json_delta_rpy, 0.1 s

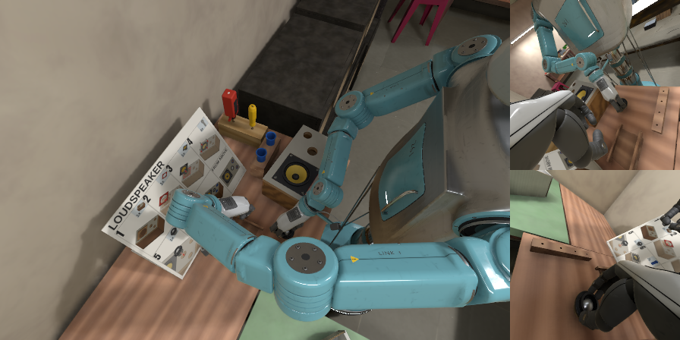R 361 132 838, 1 0 -100, 81 58 1, 32, tips 15 20 124, 22 67 126, 4 67 124. L 501 201 1003, 0 0 -100, 63 78 0, 5, tips 17 -33 107, 18 -61 108, 6 -44 74. Base. Camera 378 436 1734, 15 -48 -87, -95 -30 0

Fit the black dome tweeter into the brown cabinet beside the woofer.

{"right": {"grip": 0.19}}
